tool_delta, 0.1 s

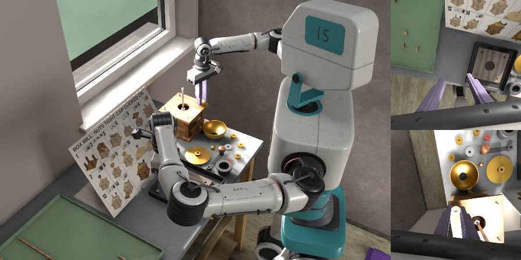R 30 1083 1462, 0 100 0, -74 0 -67, 23. L -91 1017 919, 0 100 0, 19 0 98, 61. Base. Camera 1215, 0 65 76, 100 0 0

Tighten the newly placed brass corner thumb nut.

R500500500500501560477 L500500500 B500500500
